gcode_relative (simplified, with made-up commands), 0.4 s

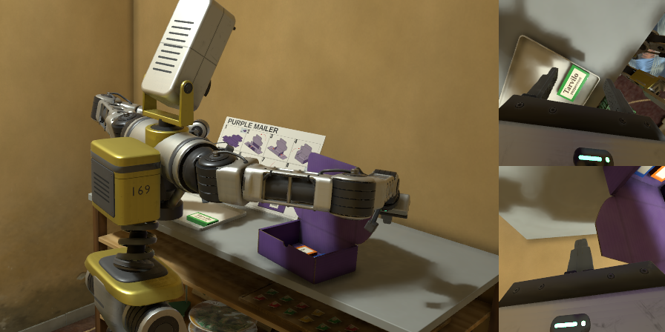R 558 -244 176, 60 44 -67, -59 81 0, 0. L 355 300 106, 13 -23 -97, -85 -52 0, 82. Base. Camera -667 -1367 768, 55 79 -28, 83 -56 5

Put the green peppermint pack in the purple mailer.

T1 G91 G1 X0.0 Y0.0 Z0.0 A0.0 B0.0 C0.0 S0.5
T2 G91 G1 X-12.8 Y46.4 Z-1.9 A-0.1 B-0.3 C-14.4 S81.9
